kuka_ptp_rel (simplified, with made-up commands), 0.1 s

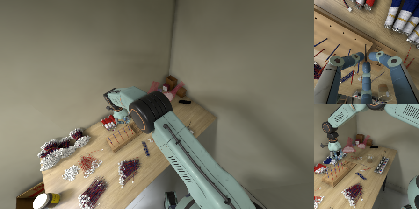R joints -40 58 60 -8 57 96, 494 414 115, 2 -3 -100, 62 -79 4, 13, tips 0 -14 147, 12 7 147, -13 7 147. Torso joints 288. Base. Camera 49 207 796, 65 -3 -76, -5 -100 0

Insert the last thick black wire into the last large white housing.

PTP_REL {A1 -0.04, A2 -0.03, A3 0.17, A4 -0.02, A5 -0.11, A6 0.08}
GRIP(12.9)
